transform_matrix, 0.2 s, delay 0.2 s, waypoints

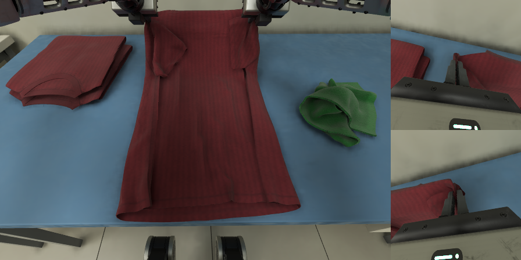R 737 -183 934, 79 -1 -62, -1 -100 0, 8. L 744 158 935, 79 -2 -62, -2 -100 1, 4. Base. Head 0 52. Camera 115 0 1156, 62 0 -79, 0 -100 0
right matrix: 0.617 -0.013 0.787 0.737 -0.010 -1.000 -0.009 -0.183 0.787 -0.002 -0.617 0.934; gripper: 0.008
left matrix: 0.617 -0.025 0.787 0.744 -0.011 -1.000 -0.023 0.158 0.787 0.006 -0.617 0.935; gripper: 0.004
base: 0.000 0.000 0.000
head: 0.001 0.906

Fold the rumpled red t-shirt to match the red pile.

right matrix: 0.618 -0.025 0.786 0.737 -0.013 -1.000 -0.022 -0.184 0.786 0.003 -0.618 0.934; gripper: 0.004
left matrix: 0.618 -0.015 0.786 0.744 -0.015 -1.000 -0.007 0.160 0.786 -0.008 -0.618 0.934; gripper: 0.000
head: 0.001 0.903
